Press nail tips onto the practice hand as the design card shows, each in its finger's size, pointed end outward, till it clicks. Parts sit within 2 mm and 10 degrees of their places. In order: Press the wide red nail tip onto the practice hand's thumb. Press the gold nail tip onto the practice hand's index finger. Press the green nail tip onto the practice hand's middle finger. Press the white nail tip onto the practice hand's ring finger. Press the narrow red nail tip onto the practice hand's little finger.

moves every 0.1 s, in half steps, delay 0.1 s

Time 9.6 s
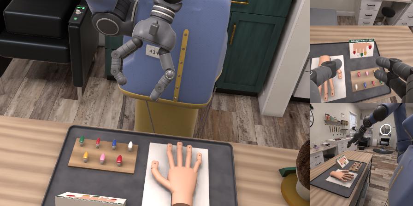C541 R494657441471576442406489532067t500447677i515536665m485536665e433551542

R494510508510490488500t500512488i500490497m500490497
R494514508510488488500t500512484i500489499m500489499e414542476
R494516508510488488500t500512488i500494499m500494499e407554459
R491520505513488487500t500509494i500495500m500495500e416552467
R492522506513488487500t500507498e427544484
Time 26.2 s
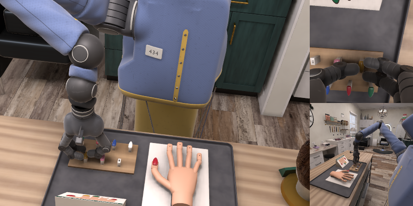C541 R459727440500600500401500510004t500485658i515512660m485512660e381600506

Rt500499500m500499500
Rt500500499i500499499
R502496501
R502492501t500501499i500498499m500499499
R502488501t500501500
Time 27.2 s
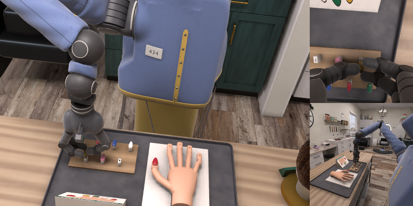C541 R459724440500600500401500510001t500486658i515511660m485509660e380599508

hold
hold
R519482505492500501500t500503498i500497499m500498499
R535470511480500502500
R553468518470500501500
R563476521466500498500t500503499e506480521
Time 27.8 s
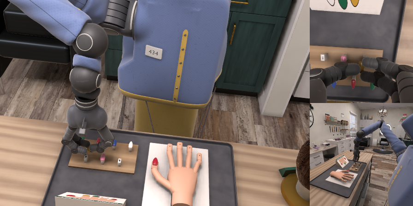C541 R462720441499600493401500511000t500487658i515510660m485509660e381597510

R576484524465500495500
R588488526467500493500
R596490525474500491500
R600492526485500490500e548478470
R603496526498500490500e559478463
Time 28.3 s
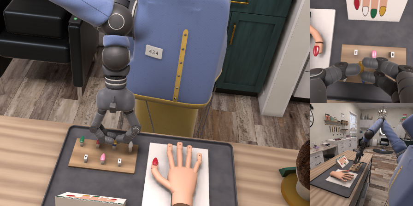C541 R483716446503593465401507510000t500487658i515510660m485509660e389590509

R603496523512500492500e564484457
R597498521524500496500e568490450
R593500517533500501500e574496445
R583502516535500505500e578502443
R572502513535500508500e576506446
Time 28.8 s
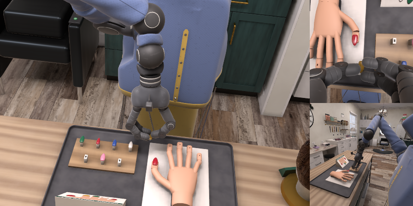C541 R510715451506597476401509512000t500487658i515510660m485509660e410584496

R558504509531500507500e569506454
R543508507525500508500e558510457
R525510505515500504500
R509510502
hold
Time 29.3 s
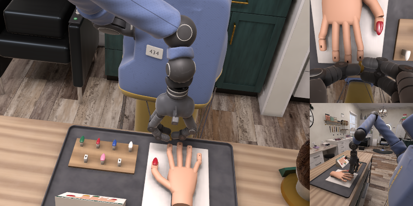C541 R523718454500600500401500513000t500487658i515510660m485509660e427585485

R500500503
hold
hold
R503504497
R505510494
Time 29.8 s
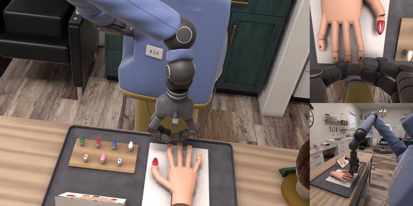C541 R523719454500600500401500513000t500487658i515510660m485509660e427586484

R505512494499498502500
R504510495
R503508497
R503508500
R502510501
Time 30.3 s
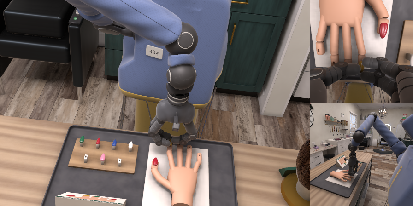C541 R524722452500600500401500513000t500487658i515510660m485509660e428587482

R503510503
R503514503
R503522503
R502528501
R502528501
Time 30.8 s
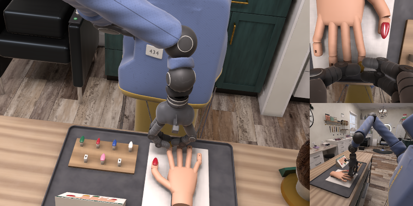C541 R524724452500600499401500513000t500487658i515510659m485509660e429589480

R502528501
R502524501
R502514501
R502504501e499500502
R502498501e499496504
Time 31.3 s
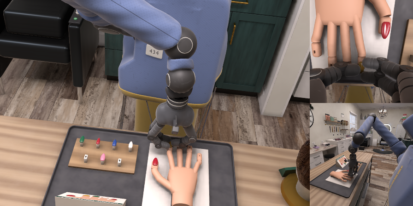C541 R524725452500600499401500513001t500487656i515511658m485509659e429589480

R503494503
R503494503
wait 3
Rt500502499
R502498501t500501500i500499500m500499500
Rt500499500i500501500m500501500
Rt500498500i500502500m500503500
Rt500496500i500504500m500504500
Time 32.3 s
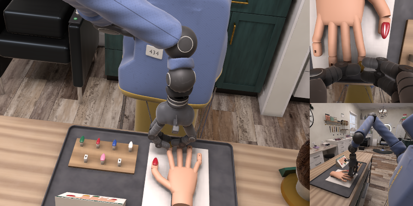C541 R524724452500600500401500513000t500487658i515510660m485509660e429588481

Rt500495500i500506500m500505500
Rt500493500i500508500m500506500
Ri500507500
Rt500499500i500502500
hold
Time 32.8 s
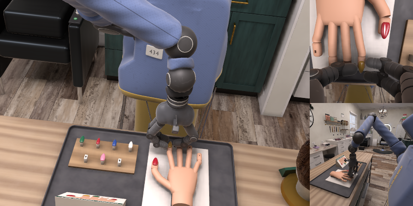C541 R524724452500600500401500513015t500480658i515518660m485516660e429588481

R503492503
R500484503t500499501i500501501m500502500
R489472504496500499500
R473462504490500497500i500502500m500502500
R445458507479500493500t500499500
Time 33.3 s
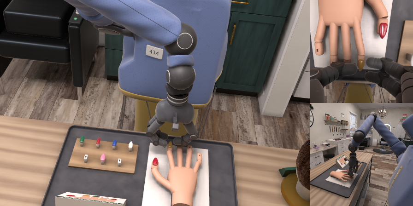C541 R523721452500600499401500513016t500480659i515518660m485518660e427587483

R423464509474500491500e394486578
R409472510472500493500e389494584
R404478509474498497500e395504580
R404484506480498502500e405510572
R404488506488500505500e416514568
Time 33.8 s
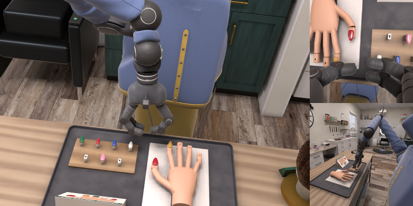C541 R502713454506597477401509511018t500479659i515520660m485519660e402584503

R404492506496500507500e423520561
R402492505505500509500e430524556
R401496504515500510500e438526547
R403498501522500508500e445528538
R412500500527500504500e454528527
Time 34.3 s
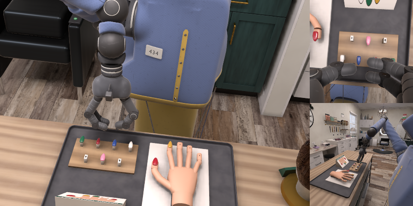C541 R475711455501597476401504510018t500479659i515520660m485519660e381589520

R419504501530500504500e467526514
R439506502526500503500e479520503
R460508501519500502500e488514495
R482508500e495510493
R494508501e498508493
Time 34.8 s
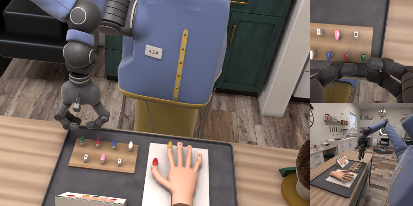C541 R456713456500600497400501510018t500479659i515520660m485519660e373595524

R502504501502500501500e499504494
hold
hold
hold
R503522503
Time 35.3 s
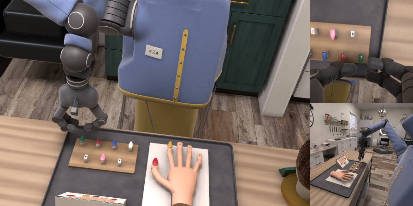C541 R454714456500600500400500510018t500479659i515520660m485519660e373596523

R505544504
R503548503
R503538503
R503528503
R503518503e495510493
